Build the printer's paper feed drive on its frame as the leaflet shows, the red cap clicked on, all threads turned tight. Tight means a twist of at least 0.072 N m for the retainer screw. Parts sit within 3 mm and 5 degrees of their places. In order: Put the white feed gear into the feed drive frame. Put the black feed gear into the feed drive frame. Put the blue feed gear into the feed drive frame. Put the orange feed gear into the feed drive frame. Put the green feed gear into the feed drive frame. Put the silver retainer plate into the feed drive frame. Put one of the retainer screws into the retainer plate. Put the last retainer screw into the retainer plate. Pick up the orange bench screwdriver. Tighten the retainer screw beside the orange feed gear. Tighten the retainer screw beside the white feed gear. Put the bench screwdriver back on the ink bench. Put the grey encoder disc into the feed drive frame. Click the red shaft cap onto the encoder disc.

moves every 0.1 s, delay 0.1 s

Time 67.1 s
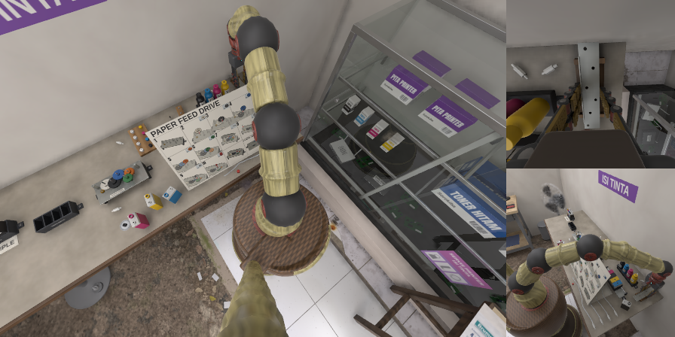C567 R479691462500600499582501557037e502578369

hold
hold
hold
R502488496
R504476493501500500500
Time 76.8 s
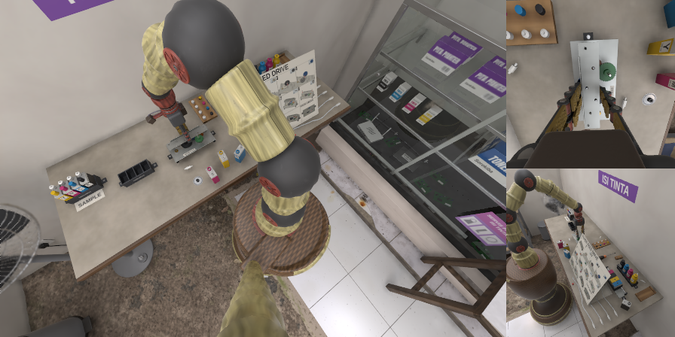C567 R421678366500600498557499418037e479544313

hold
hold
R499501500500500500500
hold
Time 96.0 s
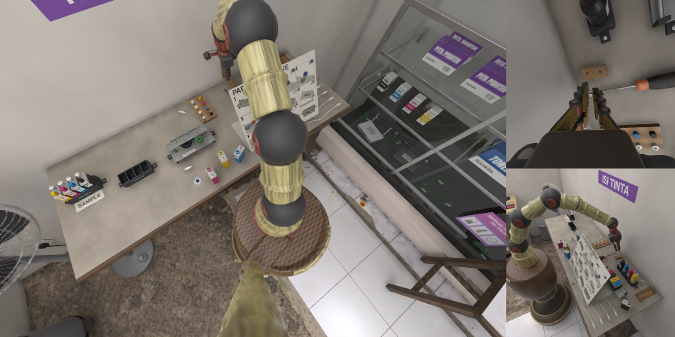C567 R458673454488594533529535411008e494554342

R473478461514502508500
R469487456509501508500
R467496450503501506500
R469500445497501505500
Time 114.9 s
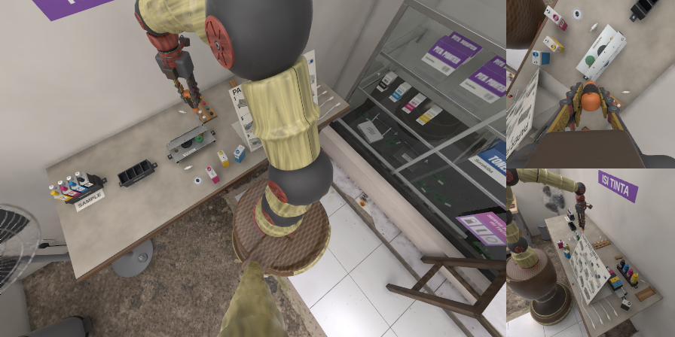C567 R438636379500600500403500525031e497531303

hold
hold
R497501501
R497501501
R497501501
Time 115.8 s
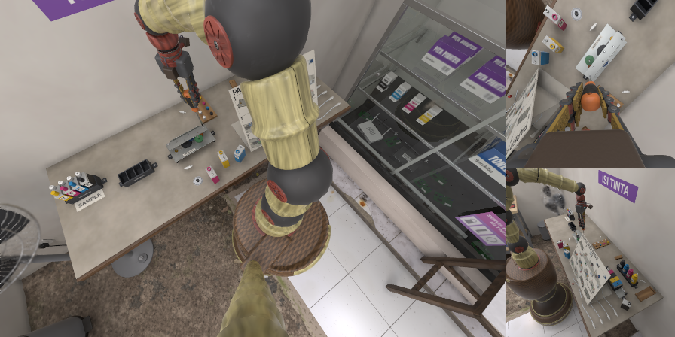C567 R437636379500600500403500524031e496531303

R498503500500464500500
R499504499500467500500
R499504500500479500500
R499505500
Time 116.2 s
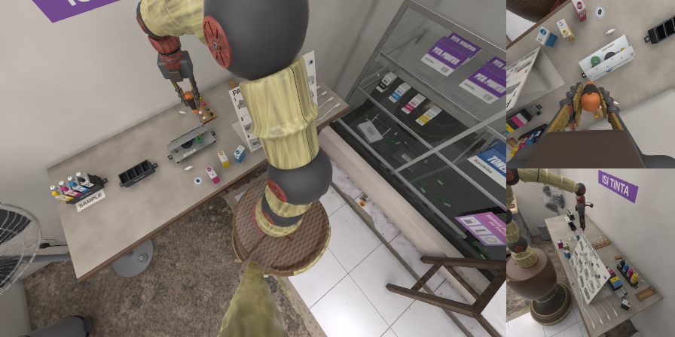C567 R437638379500600500403500477031e496531304

R498505500
R498505500500504500500
R498505500500523500500
R498505500500545500500
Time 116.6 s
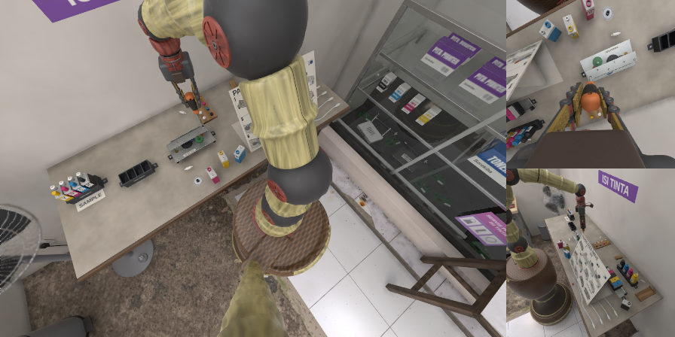C567 R437639380500600500402500479031e495531304

R498505500500558500500
R498505500500561500500
R498505499500561500500
R498505499500561500500
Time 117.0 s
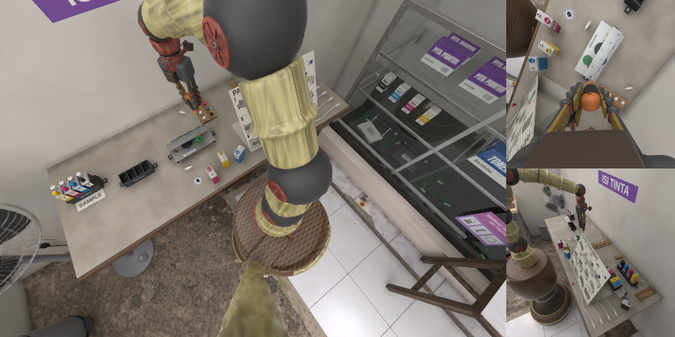C567 R437639380500600500416500555031e495532304

R499505499500561500500
R499505499500562501500
R499505499500562501500
R498505499499561500500
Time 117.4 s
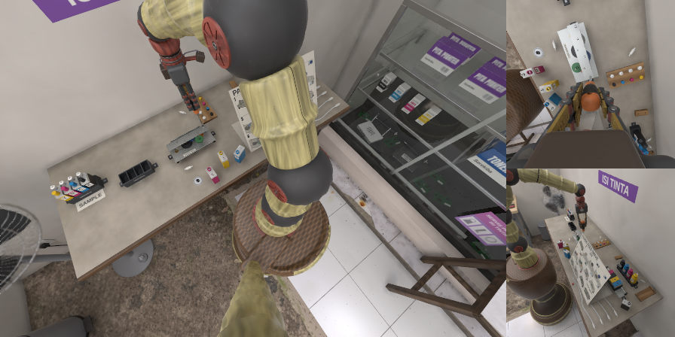C567 R437639380500600501487499599031e496531304

R498505500499561500500
R498505499499561501500
R499505499500562501500
R498505499500561501500
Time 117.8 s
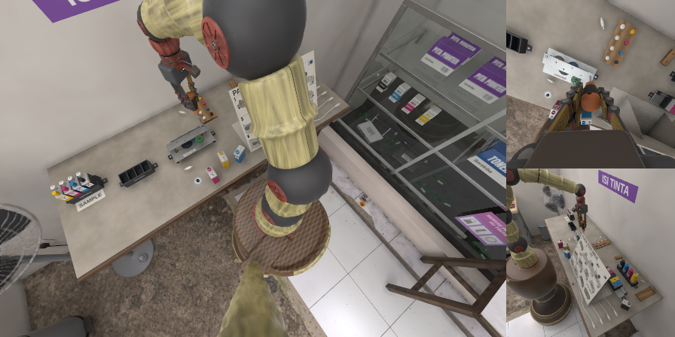C567 R437639380501600500557499582031e495532304

R498505499500561501500
R498505499500561501500
R498505499500562501500
R498505499500562501500
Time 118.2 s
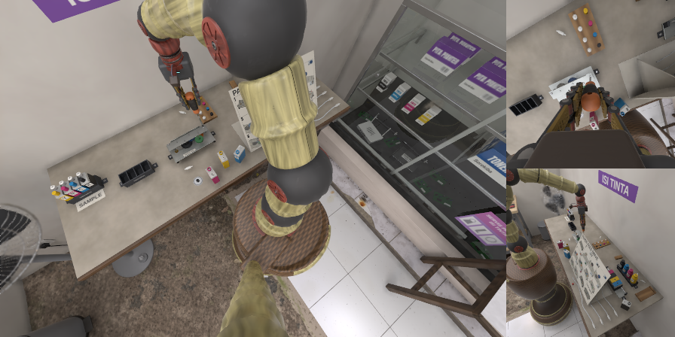C567 R437639380501600500599499511031e495532304

R498505500500561501500
R498505500500561501500
R498505499501561501500
R498505499501561501500
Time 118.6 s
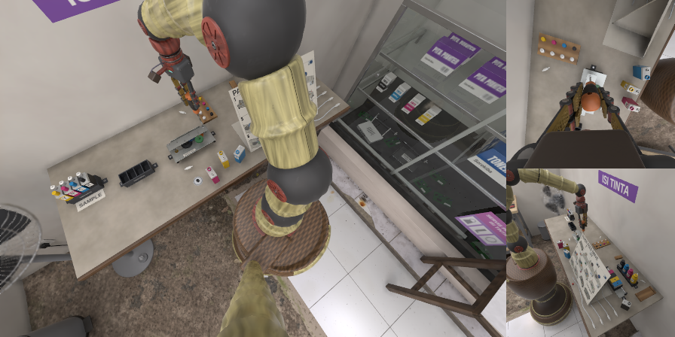C567 R437639380500600500566499424031e495532305

R498505499501561501500
R498505500501562500500
R498505500500562500500
R499505500500557500500
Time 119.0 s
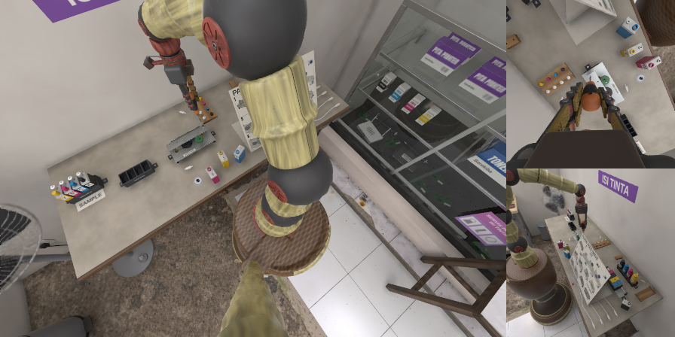C567 R437639380500600500486500401031e495532305

R499505499501537500500
R499505499501516500500
hold
hold
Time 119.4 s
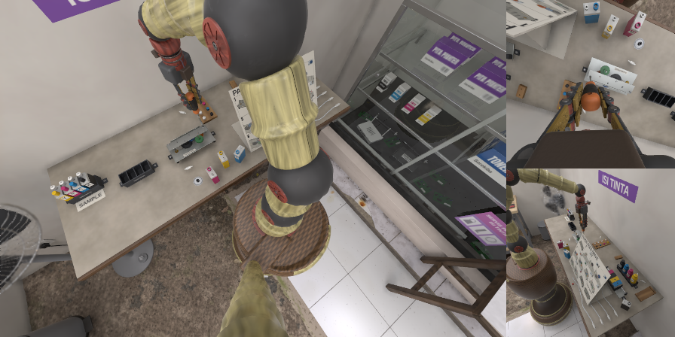C567 R437639380500600500445500416031e496532304

R498500500500499500500
R499496500500495500500
R499495499500475500500
R499497499500453499500
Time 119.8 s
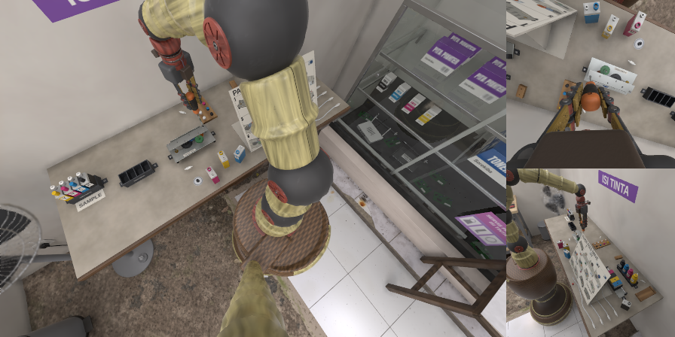C567 R437638379500600500450500413031e496531303

R498500499500441499500
R498501500500439500500
R498501500500439500500
R498500500500439500500
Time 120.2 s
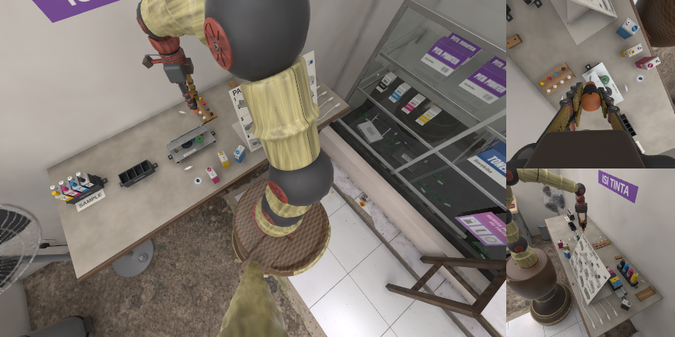C567 R437638379500600500530500404031e496531303

R498500500500439499500
R498501500499438499500
R498501500499438499500
R498501500500439500500
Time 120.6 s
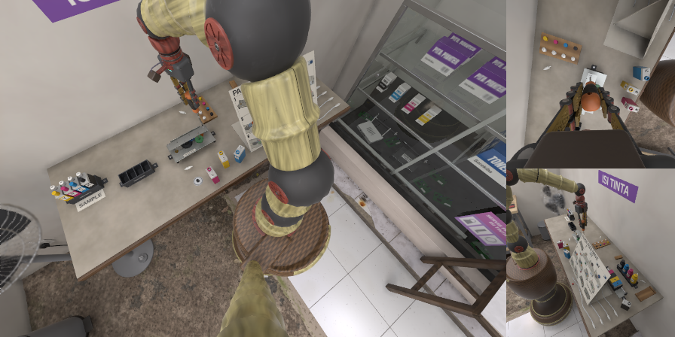C567 R437638379500600500592500461031e496531304

R499500500500439500500
R499500500500438500500
R498501500500438499500
R498501500500439499500
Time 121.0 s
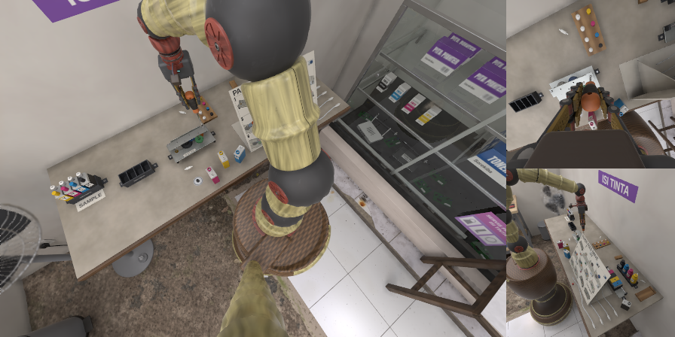C567 R437638379500600500593500536031e496531303

R498501500500439499500
R498500500499438500500
R498501500499438500500
R498501500500438500500
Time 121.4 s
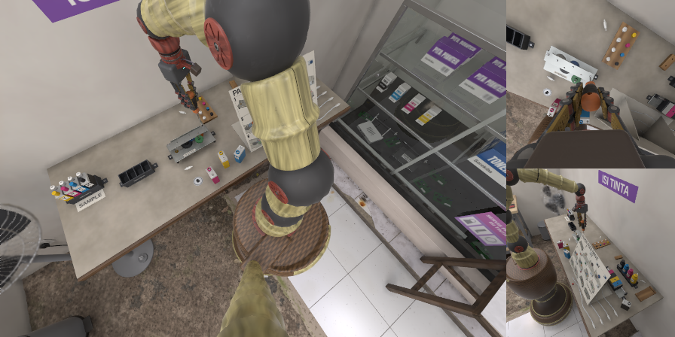C567 R437638379500600500522500597031e496531304

R498501500500439500500
R499500500500439499500
R499500500500438499500
R498501500500442500500
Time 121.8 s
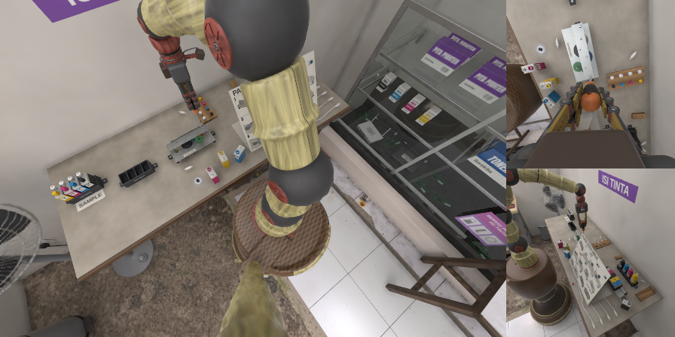C567 R437638380500600500440500580031e496532304

R498504499500463500500
R498507499500489500500
R498506500500521500500
R498504500500546500500
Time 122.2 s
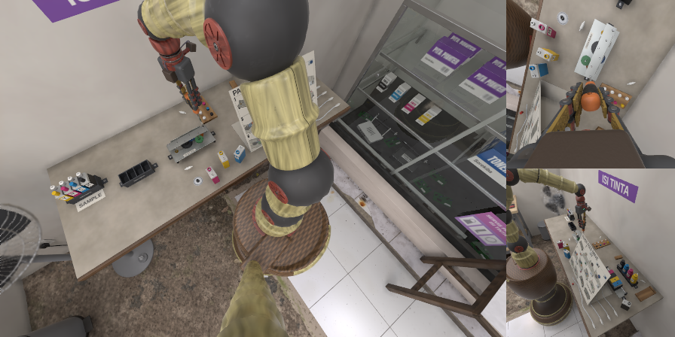C567 R437639380500600501414500550031e496532304

R498503500500560500500
R498503500500563500500
R499503500500563500500
R499503500500563501500
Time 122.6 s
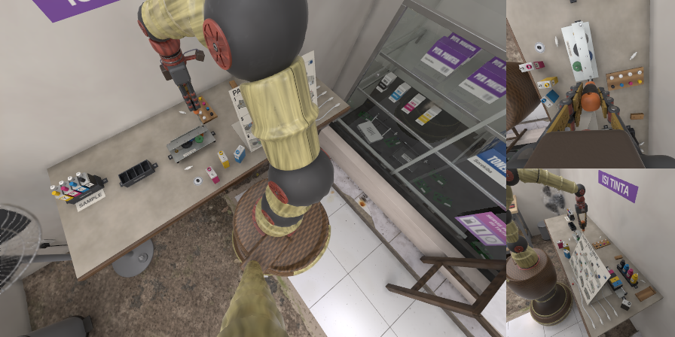C567 R437639380500600501477499597031e496532304

R499503499500563501500
R498503499500563500500
R497503500500562500500
R498503500500562501500
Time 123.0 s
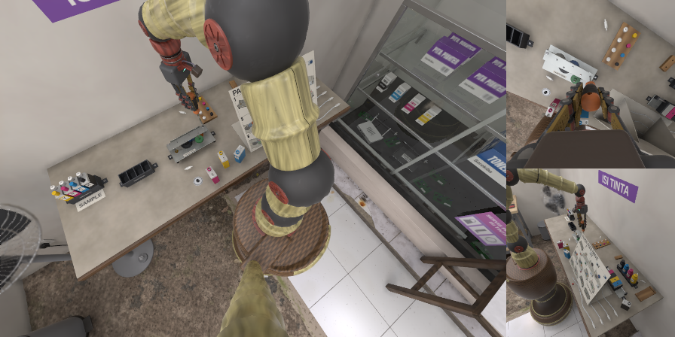C567 R437639380500600501560499580031e495532304

R498503500500563501500
R498503500500563501500
R498503500500563501500
R498503500500563501500
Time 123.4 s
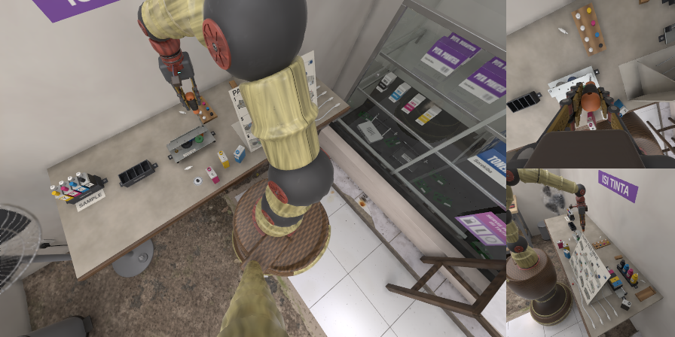C567 R437639380501600500600499505031e495532304

R498503499501563501500
R498503499501563500500
R498503500501563500500
R498503500500563501500
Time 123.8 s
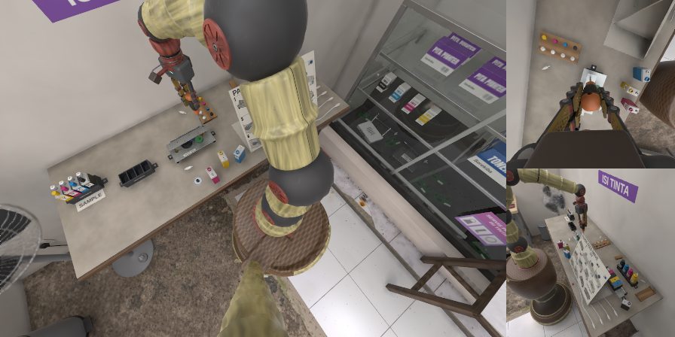C567 R437639380500600500568500426031e495532304

R498503500500563501500
R498503500501563500500
R498503500501563500500
R499503500500559500500
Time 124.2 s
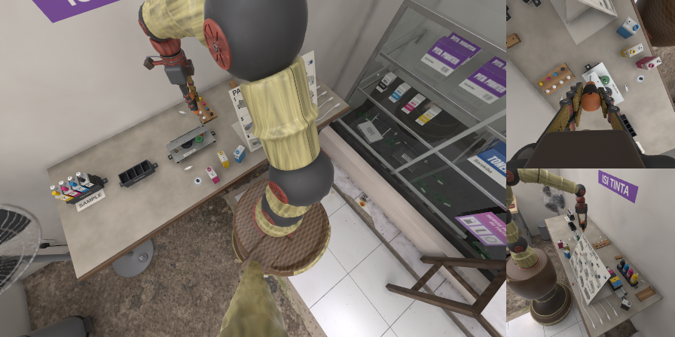C567 R437639380500600500487500401031e496532304

R499503500500538500500
R498503500500516500500
hold
hold
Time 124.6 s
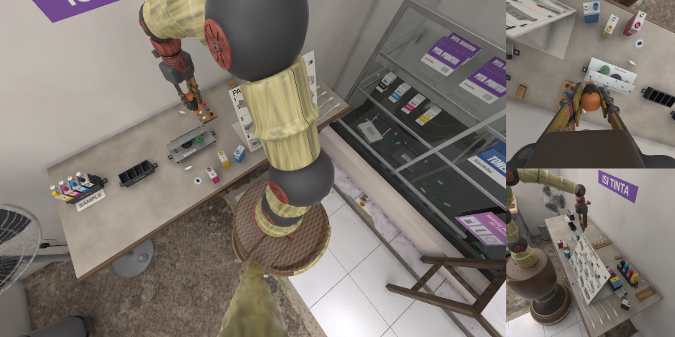C567 R437639380499600500445500416031e496532304

R499499500500499500500
R499496500500495500500
R498495500500475499500
R498498499500453499500
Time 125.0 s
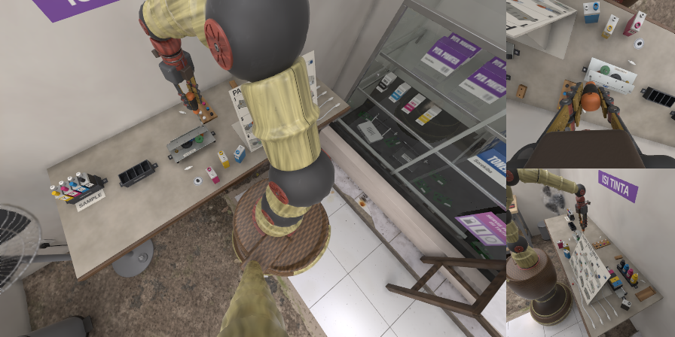C567 R438638379499600500450500413031e496532303

R498500499500441499500
R498501500500439500500
R498500500500439500500
R499501500499439500500
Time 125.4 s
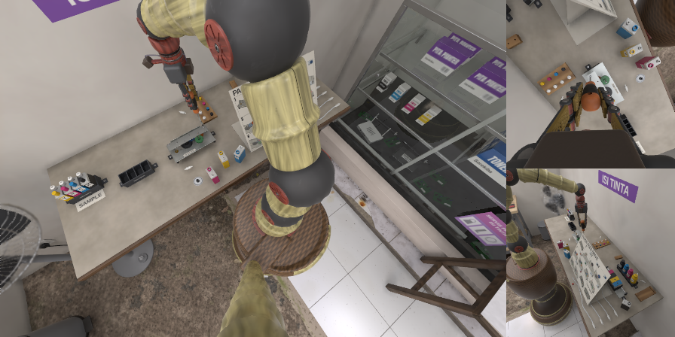C567 R437638379500600500529501404031e496532303

R499501500499438499500
R498501500500438499500
R498500500500438500500
R498500500500439500500
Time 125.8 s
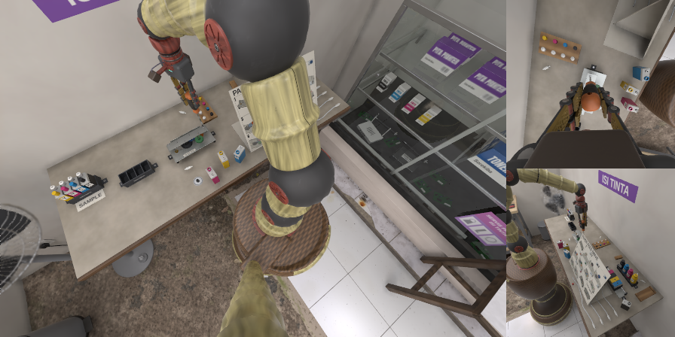C567 R437638379500600500592500461031e496532303

R498500500500439500500
R498501500500438499500
R498501500500438499500
R498501500500439499500
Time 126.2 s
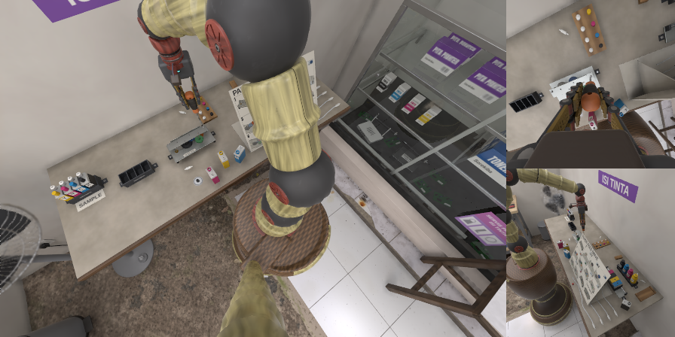C567 R437638379500600500589500546031e496532303

R498500500499439499500
R499500500499438499500
R498501500500438500500
R498501500500439500500
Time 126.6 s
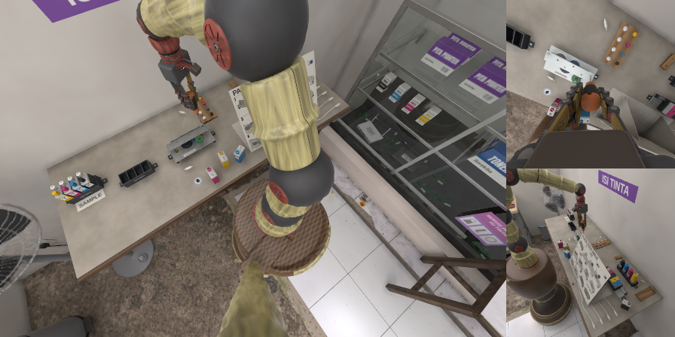C567 R437638379500600500522500598031e496532303

R498500500500439500500
R498500500500438500500
R498501500500438500500
R499501500500442499500
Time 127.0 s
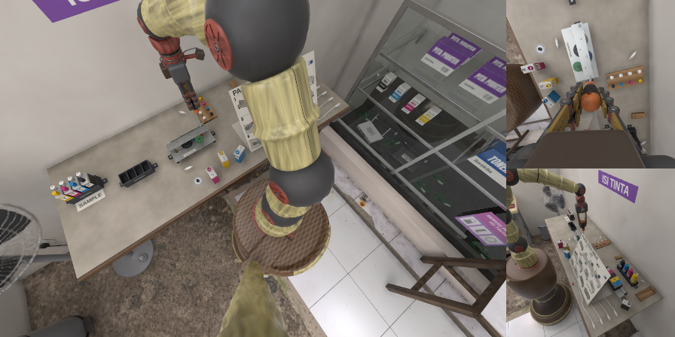C567 R437638380500600500440500580031e496532303

R499504500500463499500
R498507500500489500500
R498507499500522500500
R498503499500546500500
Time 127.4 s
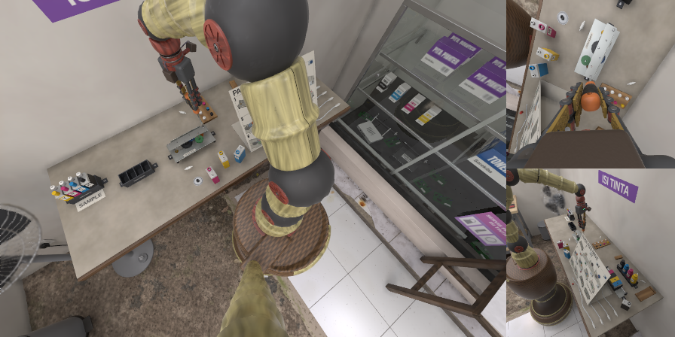C567 R437639380500600501414500551031e496532304

R498503500500559500500
R498503500499562500500
R498503500500563501500
R498503499500563501500
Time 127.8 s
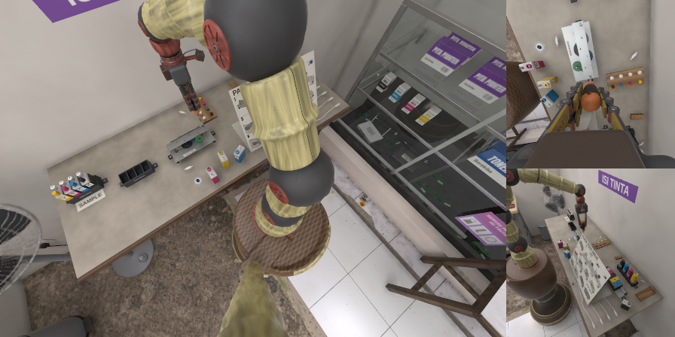C567 R437639380500600500477500597031e496532304

R498503499500563501500
R498503500500563501500
R498503500500563501500
R498503500500563501500
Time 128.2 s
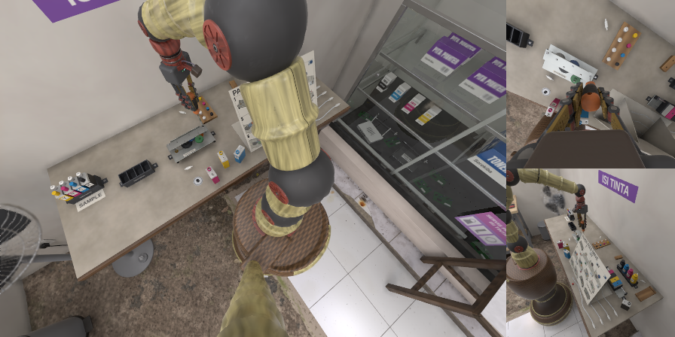C567 R437639380500600500560499580031e495532304

R498503500500563501500
R498503500500563501500
R498503499501563501500
R498503499501563500500
